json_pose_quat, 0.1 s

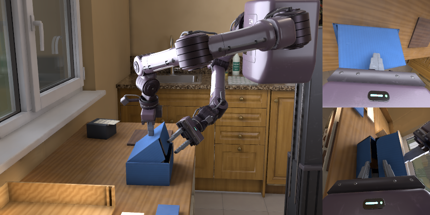R 391 -65 111, 71 57 -41, 54 -8 84, 38. L 478 -59 168, -5 -34 -94, -14 -93 34, 0. Base. Camera 501 1345 588, -4 -97 -23, -100 5 -1
{"right": {"position": [0.391, -0.065, 0.111], "rotation": [0.129, 0.509, 0.667, 0.529], "gripper": 0.038}, "left": {"position": [0.478, -0.059, 0.168], "rotation": [0.175, 0.982, -0.074, -0.010], "gripper": 0.000}, "base": [0.000, 0.000, 0.000]}

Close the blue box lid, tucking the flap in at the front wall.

{"right": {"position": [0.390, -0.065, 0.102], "rotation": [0.076, 0.549, 0.668, 0.497]}, "left": {"position": [0.472, -0.058, 0.159], "rotation": [0.174, 0.982, -0.074, -0.013]}}
